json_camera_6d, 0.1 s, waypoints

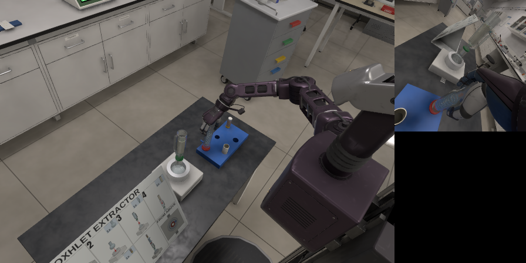R 56 -4 1117, -11 65 75, -80 39 -46, 48, tips 13 8 105, 20 70 106, 6 68 106, -8 34 55, -18 33 50. Base. Camera 1709, 12 -65 -75
{"arm": {"position": [0.056, -0.004, 1.117], "rotation": [0.590, 0.651, -0.478, -0.800, 0.387, -0.459], "gripper": 0.048, "thumb": [0.013, 0.008, 0.105], "index": [0.020, 0.070, 0.106], "middle": [0.006, 0.068, 0.106], "ring": [-0.008, 0.034, 0.055], "little": [-0.018, 0.033, 0.050]}, "base": [0.000, 0.000, 0.000]}

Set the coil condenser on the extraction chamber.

{"arm": {"position": [0.055, 0.002, 1.124], "rotation": [0.589, 0.653, -0.476, -0.800, 0.388, -0.458], "gripper": 0.037, "thumb": [0.013, 0.014, 0.105], "index": [0.020, 0.063, 0.106], "middle": [0.006, 0.060, 0.106], "ring": [-0.008, 0.034, 0.055], "little": [-0.018, 0.033, 0.050]}, "base": [0.000, 0.000, -0.001]}
